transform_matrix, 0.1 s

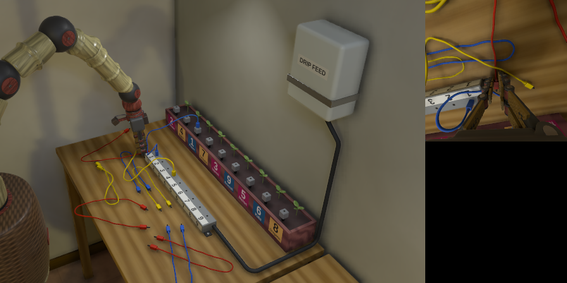R 597 370 28, 13 -1 -99, 0 100 -1, 11. Base. Camera 344 -1210 1141, 28 78 -56, 95 -31 3
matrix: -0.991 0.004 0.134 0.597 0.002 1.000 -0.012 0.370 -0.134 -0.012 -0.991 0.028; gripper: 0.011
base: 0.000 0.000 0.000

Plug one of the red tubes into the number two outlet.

matrix: -0.986 -0.094 0.139 0.585 -0.107 0.990 -0.088 0.371 -0.130 -0.102 -0.986 0.062; gripper: 0.000
